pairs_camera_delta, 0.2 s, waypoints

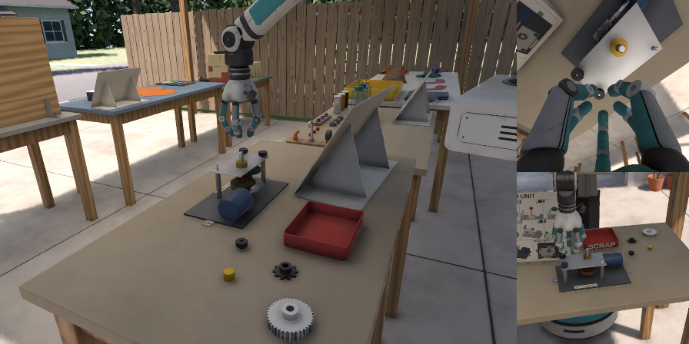R -47 -119 1024, 3 93 37, -83 -19 53, 36, tips 0 -26 146, 24 -8 146, 15 21 146, -15 22 146, -25 -8 146. Camera 438, -3 -93 -37

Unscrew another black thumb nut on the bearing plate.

position x=+1 y=+17 z=+31 rotation rx=+0.3 ry=+9.8 rz=+3.8 grip=+1 thumb thumb_x=+0 thumb_y=+1 thumb_z=+0 index index_x=+0 index_y=+0 index_z=+0 middle middle_x=+0 middle_y=+0 middle_z=+0 ring ring_x=+0 ring_y=+0 ring_z=+0 little little_x=+0 little_y=+0 little_z=+0
